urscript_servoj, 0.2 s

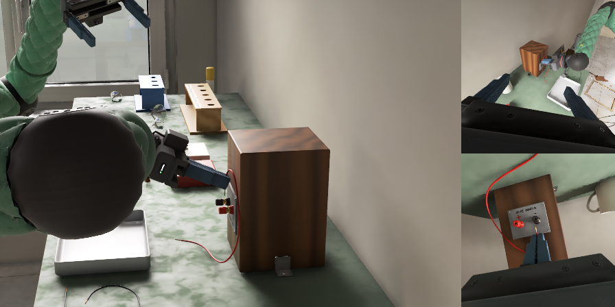R joints 106 37 -106 133 30 -89 104, 717 -55 130, 91 -2 -41, 3 100 0, 1. L joints 56 64 -15 135 -81 69 -2, 565 236 335, 50 -73 -46, -86 -46 -21, 110. Torso joints 459. Base. Camera 549 -1154 537, 16 94 -31, 99 -16 0
servoj([1.8580, 0.6500, -1.8448, 2.3139, 0.5267, -1.5472, 1.8076]) # right
rq_move(252) # right
servoj([0.9779, 1.1147, -0.2604, 2.3604, -1.4071, 1.2022, -0.0337]) # left
rq_move(0) # left
set_torso([0.459])
set_base([0.000, 0.000, 0.0000])

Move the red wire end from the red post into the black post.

servoj([1.8519, 0.6417, -1.8436, 2.3098, 0.5236, -1.5512, 1.8114]) # right
rq_move(255) # right
servoj([0.9788, 1.1141, -0.2611, 2.3605, -1.4076, 1.2023, -0.0330]) # left
set_base([0.000, 0.000, 0.0002])
